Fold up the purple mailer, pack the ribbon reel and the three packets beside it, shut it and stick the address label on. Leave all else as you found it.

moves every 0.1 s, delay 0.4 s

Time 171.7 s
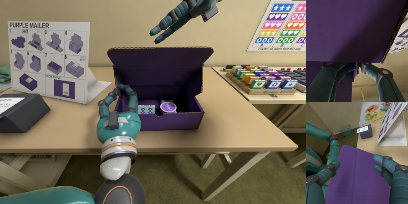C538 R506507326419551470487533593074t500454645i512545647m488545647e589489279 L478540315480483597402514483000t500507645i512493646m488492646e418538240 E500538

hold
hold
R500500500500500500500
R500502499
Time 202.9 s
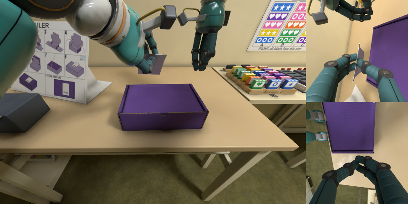C538 R538531333500599484498516599000t500496644i512504646m488504646e585470285 L502519324537548580511583445000t500506644i512496646m488494645e422531253 E500538

L501500500500501500500
hold
hold
L500506499500500497500
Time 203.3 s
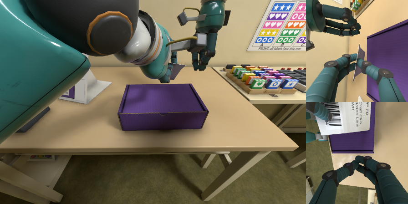C538 R538531333500599484498516599000t500496644i512504646m488504646e585470285 L512523323541546579501586450000t500506644i512496646m488494645e426532254 E500538

L500513499500499495500
L500517499500499494500
L501515498500499495500
L500514494499500497500
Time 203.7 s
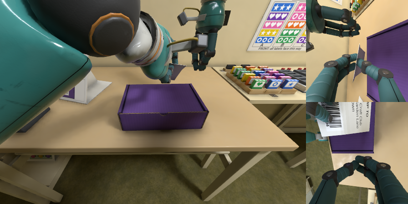C538 R538531333500599484498516599000t500496644i512504646m488504646e585470285 L513523323541546579500586450000t500506644i512496646m488494645e426532254 E500538

R499500500500500501500 L500512490497500499500
R492504502497502510500 L500511489495500500500
R485508504494505519500 L501511490494501501500
R482512505493506523500 L501513491494501502500e499499501
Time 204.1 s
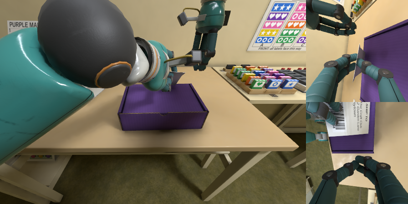C538 R538531333500599484498516599000t500496644i512504646m488504646e585470285 L513529322544543579508586449000t500506644i512496646m488494645e425535248 E500538

R480512505493506523500 L500514492494500502500
R478514503493506522500 L500513494493500502500
R477515502494506521500 L500512494493500502500
R478516500495505517500 L500507497497500502500
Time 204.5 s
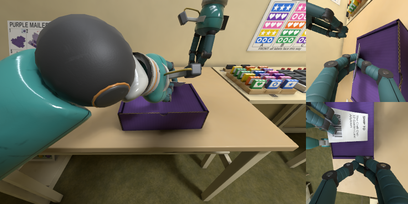C538 R534533334485597479499521598000t500496644i512504646m488504646e585473284 L513535318545547576508582444000t500506644i512496646m488494645e425537245 E500538

R479517498496503513500
R482516497498502509500
R486514497499502505500
R493508497
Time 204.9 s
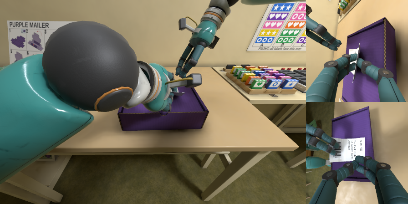C538 R524538335452584473499530595000t500496644i512504646m488504646e582484283 L513541315543556571505577436000t500506644i512496646m488494645e425537245 E500538

hold
R500500500
hold
hold
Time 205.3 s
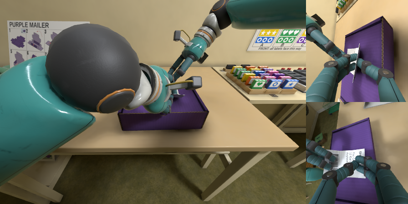C538 R516545334440575472498534594000t500496644i512504646m488504646e578491282 L513541314542557571504577436000t500506644i512496646m488494645e425537245 E500538

R500503500
R500506500
R500507500
R500506500
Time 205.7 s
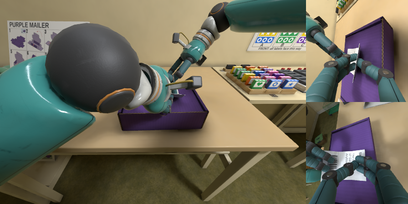C538 R515546334439574472498534594000t500496644i512504646m488504646e578492282 L513541314542557571504577436000t500506644i512496646m488494645e425537245 E500538

R500506499
Lt500475484i500526484
hold
R501505499t500500499
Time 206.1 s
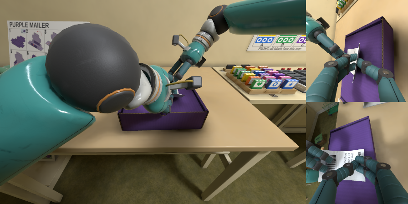C538 R515547334439574472498534594000t500496644i512504646m488503646e577492282 L513541314542557571504577436000t500506644i512496646m488494645e425537245 E500538

Rm500503502
Lt500480489i500520489m500515493
R501507498 L501498502500500501500t500493497i500507497m500505498
R501508498 L501496503500500502500t500501500i500499500m500499500
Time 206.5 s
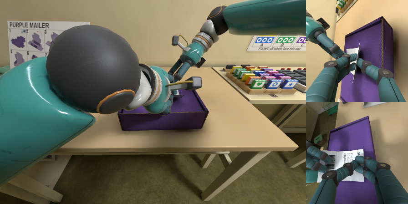C538 R515547334439574472498533594000t500495644i512504646m488502645e577492282 L513542314542557571504577436000t500506644i512496646m488494645e425537245 E500538

Rm500504502 L500496504500500502500t500502500i500498500m500498500
R501509498 L500497505498500502500t500503500i500497500m500497500
R501509498t500501500 L500498505491500501500t500504500i500496500m500495500
Rt500500499 L500499505484500500500t500509500i500490499m500493500
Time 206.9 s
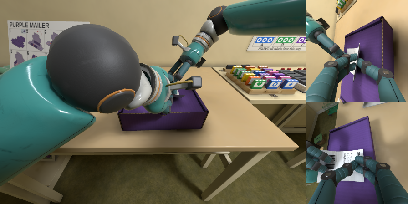C538 R515547334439574472498533594000t500495644i512504646m488501644e577492282 L513542314542557570504577436000t500506644i512496646m488494646e425537245 E500538

R501509498t500500499m500506503 L500500504480500499500t500510501i500491500m500493501
L501500504479500499500t500510501i500494500
L501500503479500499500t500508501
R502509497 L501500501480500499500e511487518
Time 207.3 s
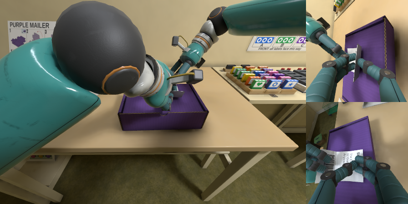C538 R515548335439574473498533594000t500494644i512504646m488500643e577492282 L513540316541562567502573431001t500510644i512492647m488491646e427535249 E500538

Rm500507504 L501499497482500500500
Rt500500501m500508504 L500497491485500500500t500501501
L501497487t500499501
R502508499t500501500 L501496485500500500500
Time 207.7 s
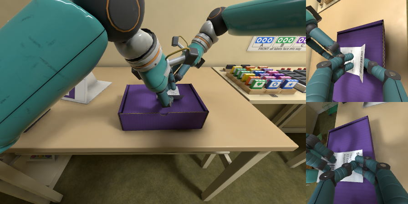C538 R515548335439574473498533594000t500493643i512504646m488499643e576492282 L513541317542579545502548412019t500521645i512484646m488485647e433531257 E500538

Rt500501499 L500497491t500497500
R501509499 L500500498t500496499
Lt500496499
Rm500511505
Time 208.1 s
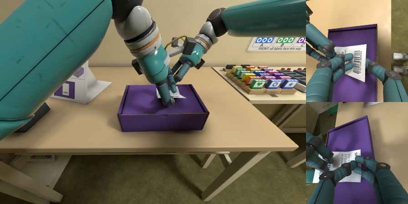C538 R515548334439574472498534594000t500492644i512504646m488497642e576493282 L514541313542587527502529404020t500521646i512484646m488485647e436528260 E500538

R502509499t500501500
Rm500512505
Rt500500499 L500500502
R502510499
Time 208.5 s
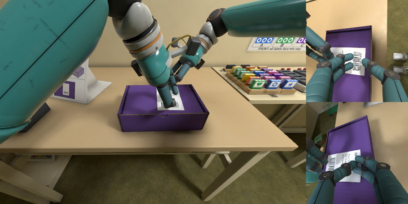C538 R515549334439574472498533594000t500491644i512504646m488497641e576493282 L514540311541586529502531405017t500518646i512484646m488485647e435529259 E500538

hold
Rm500513506 L500501501
hold
hold
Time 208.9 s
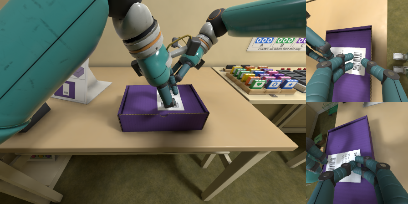C538 R515549334439574472498533594000t500491644i512504646m488497641e576493282 L514540311541586529502531405016t500518645i512484646m488485647e435529259 E500538

R502503499 L483498505502503491500
R502498499500499498500t500500501 L465497509503506483500
R502496500503498491500 L456498510504508479500
R503496500506496483500 L454500510505508477500
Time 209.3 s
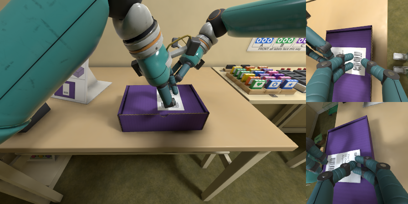C538 R515549334439574472498533594000t500491643i512504646m488496640e576493282 L514540311541586529502531405016t500518645i512484646m488485647e435529259 E500538

R503497499507495479500t500506498i500496498m500501501 L454505510505508477500
R502498498507495479500t500518491i500488494m500489495 L457510509505508479500
R501499499507495479500t500527483i500480488m500479488 L468515507504505484500
R501501499506495479500t500522486i500482490m500482490 L482518504502503491500
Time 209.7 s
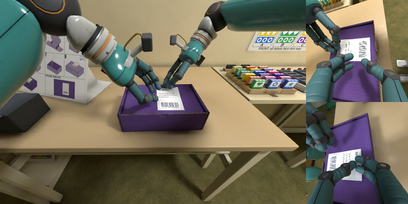C538 R515547334444578472498532595000t500491643i512504646m488503644e577491282 L502539314560575528501534406016t500518645i512484646m488485647e422533250 E500538

R502503498506494480500t500513492i500488493m500489494 L493513501501501496500
R502504499506495481500t500506497i500494497m500495498e483487505 L498505500500500499500
R501503499504497488500t500500501i500499500m500500501
Rt500494503i500504502m500504503
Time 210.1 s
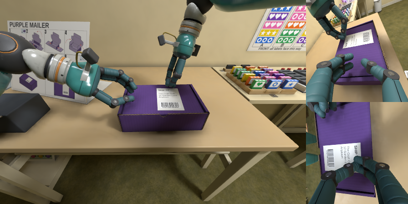C538 R517547334474594479500522598000t500498641i512501644m488502644e574484285 L484542318582551524502540408016t500517645i512484646m488485647e409536237 E500538

Rt500494502i500504501m500504502
R500501500500500500500i500503501
hold
Rm500500501
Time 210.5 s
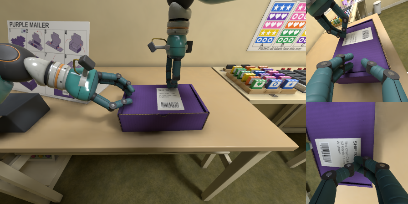C538 R518547334500599486498514599000t500499641i512501645m488503644e568479287 L482544318584548523502540409016t500517645i512484646m488485647e409536236 E500538

R499501499t500509496i500493497m500491496 L500501499
Rt500520488i500484491m500482490 L501502499
Rt500494503i500501501m500501501
Rt500492504 L500501499
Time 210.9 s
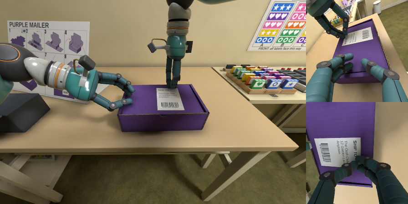C538 R518548334501599486498514599000t500494642i512505646m488506646e568479287 L483544318584548523502540409016t500517645i512484646m488485647e409536236 E500538

hold
R500501500
L500502500
Rt500501500 L500505500
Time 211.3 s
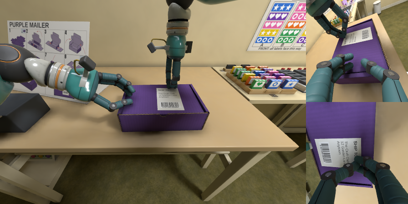C538 R518548333501599486498514599000t500496642i512503645m488503645e568479287 L483545318584548523502540409015t500517645i512484646m488485647e409536236 E500538

Rm500499500 L500508500t500501501
R500501500t500506496i500493497m500493496 L499508501
Rt500517490i500484492m500484491 L499508501
Rt500526483i500477487m500477487 Lt500504502
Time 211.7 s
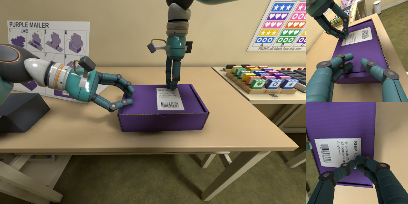C538 R518548333501599486498514599000t500490645i512505647m488506647e568479287 L483545318584548523502540409015t500516645i512484646m488485647e409537236 E500538

Rt500521487i500482489m500482490 Lt500505502
Rt500513492i500489493m500489494 Lt500506503
Rt500505497i500495497m500495497 Lt500507503
R500501501t500499500i500499500m500499500 L499508502t500508503
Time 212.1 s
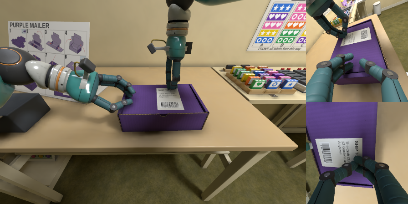C538 R518548333501599486498514599000t500495642i512500645m488500644e568479287 L483545318585547523502540409012t500513644i512484646m488485647e409537235 E500538

R500503501t500493502i500504502m500504502 Lt500509503
R500504501t500493502i500504502m500504502
R500505501 Lt500510503
R500506496 Lt500510504
R500505487 L500507501t500511504
R501505478t500499501 L500508501
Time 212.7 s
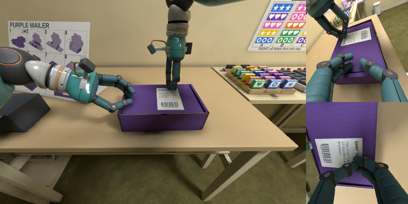C538 R518548333501599486498514599000t500495641i512500645m488500644e568479287 L483545318585547523502540409012t500514644i512484646m488485647e409537235 E500538

R502505475t500511496i500495498m500494498 L500508501t500511504
R501505475t500521489i500486492m500486492 Lt500512504
R501504475t500526484i500482489m500482489 L500507501
R501503475t500518490i500487493m500487493 Lt500513503
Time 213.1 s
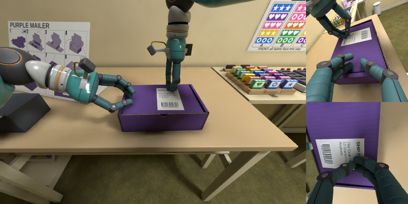C538 R518549331500599486498514599000t500489643i512501645m488501645e570480287 L483545318585547523503540409013t500515645i512484646m488485647e410537235 E500538

R501503475t500510495i500493497m500493497
R499503477t500503498i500498499m500498499 Lt500513503
R494503479t500513493i500490495m500490495
R487504485t500521486i500484490m500484490
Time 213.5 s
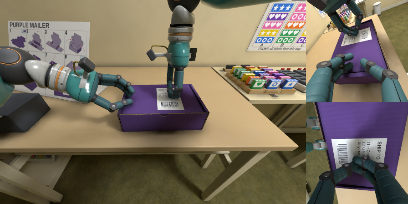C538 R518550320500599486498514599000t500495641i512498643m488499643e578481285 L483545318585547523503540409014t500515645i512484646m488485647e409537236 E500538

R481504493t500522486
R481504504t500521487m500484491
R487503515 Lt500513504
R493504522
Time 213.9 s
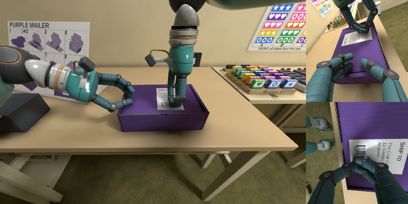C538 R517550310500599486498514599000t500494642i512499644m488499643e582482284 L483545318585547523503541409015t500516645i512484646m488485647e409537236 E500538

R497504525i500484491
R500505526
R501505527
R501505527 Lt500513503
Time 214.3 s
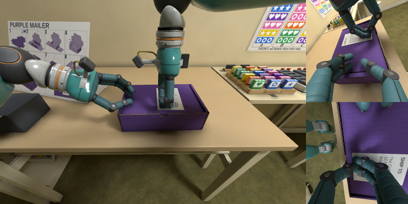C538 R510550310501599486498514599000t500497641i512497643m488497643e575483285 L483545318585547524503541409015t500516645i512484646m488485647e409537236 E500538

R501505527
R506505524
R513505520
R520505514 Lt500513503
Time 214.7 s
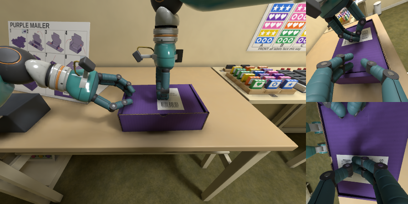C538 R509550320500599485498515599000t500496641i512497643m488497643e568483287 L483545318585547524503541409015t500517645i512484646m488485647e409537236 E500538

R524505508 Lt500512503
R520505503
R511505501
Rt500520488
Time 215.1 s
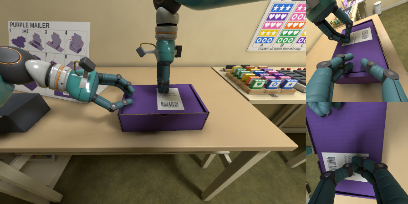C538 R511550331500599485498515599000t500496641i512497643m488497643e563482287 L483545318585547524503541409015t500516645i512484646m488485647e410537236 E500538

hold
hold
R514491497t500517490i500488493m500488493 L490492498501499504500t500520502i500493500m500492500
R525478492t500503498i500503499m500503499 L478477497503498507500t500521502
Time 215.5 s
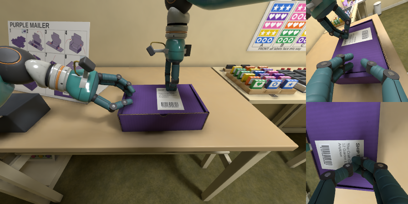C538 R517549332500599486498514599000t500497641i512497643m488497643e568481287 L483545318585547524503541409015t500517645i512484646m488485647e409537236 E500538

R536470486t500486504i500518503m500518503 L464465495506496509500t500514501
R545474480t500479505i500520503m500522503 L454466492507495511500t500496499i500497500m500497500
R552479478t500480504i500521503m500521503e553485482 L449471490507495512500t500490499
R553482478 L450476491507495512500t500490498
R552485478t500496500 L459482493506495511500t500494499e477487486
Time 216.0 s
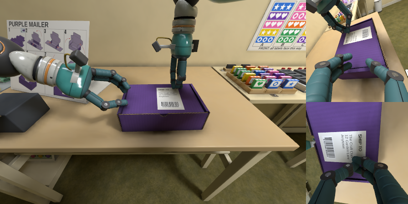C538 R523544330501599486498514599000t500497641i512499644m488499643e575479286 L478540317582551526502543410035t500532647i512480646m488480647e405535235 E500538

R550488479 L470488494504496508500
R541490484 L484494497502498504500
R530493488
R515498493
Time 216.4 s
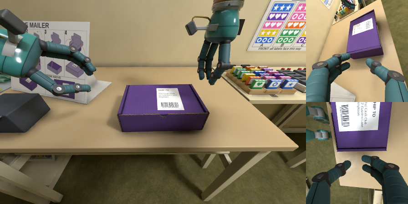C538 R544534321501599487498513599026t500477645i512520646m488521646e598473278 L456527314569561539501553415033t500527646i512477647m488477647e390527230 E500538

L500502500
hold
hold
hold
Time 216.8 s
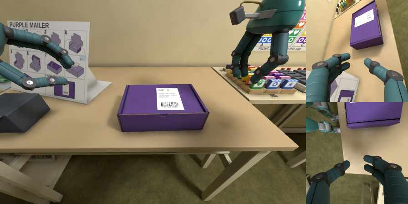C538 R562529313500599486498514599030t500476645i512523647m488523646e614469268 L448523312563564544500557418030t500524646i512477647m488477647e386525227 E500538

hold
R501501501
hold
hold
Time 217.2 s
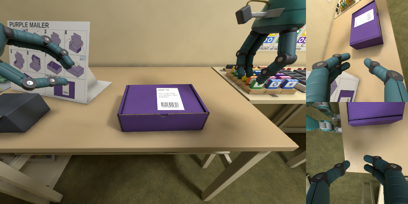C538 R563529313501599486498514599030t500476645i512523647m488523646e614469267 L448524312563564544500557418030t500524646i512477647m488477647e386525227 E500538

hold
hold
hold
hold
hold
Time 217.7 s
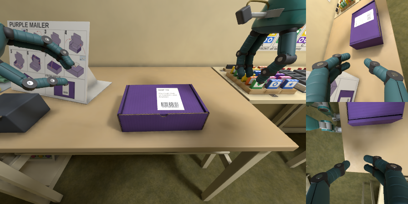C538 R564529313501599486498514599030t500476645i512523647m488523646e614469267 L448524312563564544500557418030t500524646i512477647m488477647e386525227 E500538

hold
hold
hold
hold
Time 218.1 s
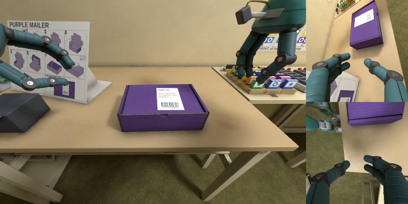C538 R564529313501599486498514599030t500476645i512523647m488523646e614469267 L448524312563564544500557418030t500524646i512477647m488477647e386525227 E500538

done
